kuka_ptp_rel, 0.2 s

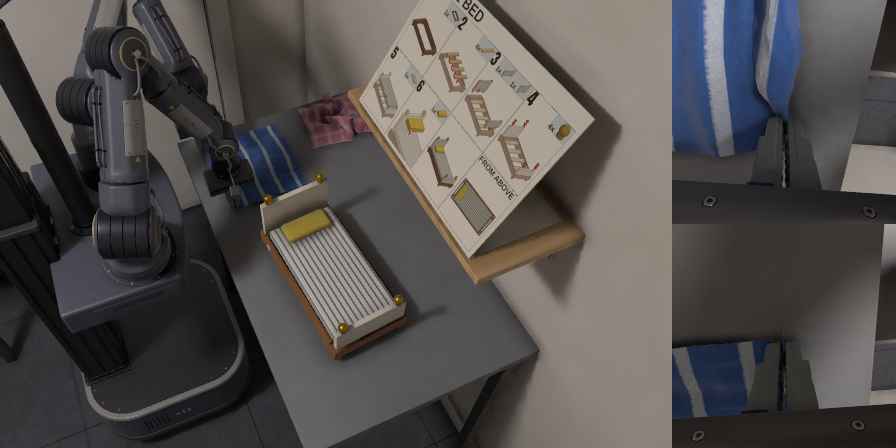R joints -71 57 -45 125 46 30 83, 308 -29 779, 0 0 -100, -100 -1 0, 3. L joints 43 46 55 139 -83 57 -11, 291 181 779, 0 0 -100, -100 -1 0, 2. Torso joints 459. Base. Camera 138 -1022 2019, 25 54 -81, 91 -40 1

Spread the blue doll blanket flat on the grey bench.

R: PTP_REL {A1 -0.01, A2 -0.04, A3 -0.07, A4 -0.07, A5 -0.09, A6 0.18, A7 0.03}
R: GRIP(23.9)
L: PTP_REL {A1 0.16, A2 -0.08, A3 0.10, A4 0.09, A5 0.10, A6 -0.12, A7 -0.08}
L: GRIP(24.4)
